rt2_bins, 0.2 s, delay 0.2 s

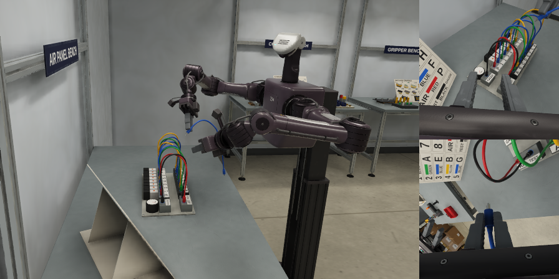R 496 24 340, 5 67 -74, -48 -64 -61, 12. L 497 309 346, 44 -76 -48, -86 -50 0, 33. Base. Camera 705 1451 742, -20 -93 -30, -98 19 5

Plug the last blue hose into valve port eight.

0 128 129 128 128 128 128 254 128 129 128 128 128 128 179 128 108 128
